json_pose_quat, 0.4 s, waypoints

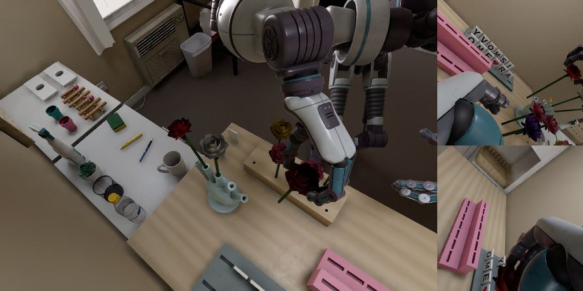R 757 -443 363, 25 -21 -95, 77 64 7, 58, tips 21 18 153, 30 98 154, 6 95 155. L 641 -158 248, -49 -86 -15, -84 43 34, 119, tips 21 14 152, 30 -130 154, 6 -130 154. Base. Camera 966 -538 807, -51 -16 -84, -12 99 -11
{"right": {"position": [0.757, -0.443, 0.363], "rotation": [0.161, 0.425, 0.890, -0.040], "gripper": 0.058, "thumb": [0.021, 0.018, 0.153], "index": [0.030, 0.098, 0.154], "middle": [0.006, 0.095, 0.155]}, "left": {"position": [0.641, -0.158, 0.248], "rotation": [0.613, 0.487, -0.581, 0.223], "gripper": 0.119, "thumb": [0.021, 0.014, 0.152], "index": [0.030, -0.130, 0.154], "middle": [0.006, -0.130, 0.154]}, "base": [0.000, 0.000, 0.000]}

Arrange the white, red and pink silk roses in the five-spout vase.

{"right": {"position": [0.759, -0.524, 0.392], "rotation": [0.155, 0.452, 0.868, -0.133], "gripper": 0.043, "thumb": [0.022, 0.027, 0.153], "index": [0.030, 0.092, 0.154], "middle": [0.006, 0.091, 0.154]}, "left": {"thumb": [0.021, 0.013, 0.152]}}
